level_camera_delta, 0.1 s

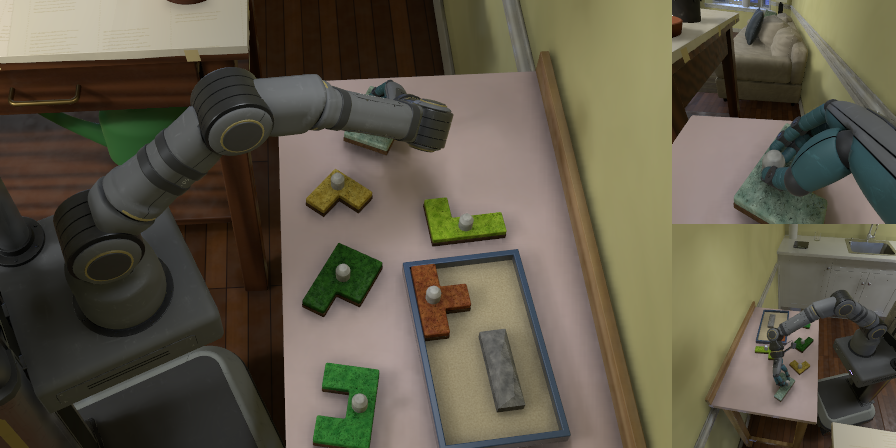R 39 1151 964, -58 79 21, 33 0 94, 15, tips 12 25 104, 18 52 106, 3 53 105. Base. Camera 1215, -1 84 54, 100 1 0

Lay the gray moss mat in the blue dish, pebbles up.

R514457476500519500485t502515495i499488496m501496498 B500500500
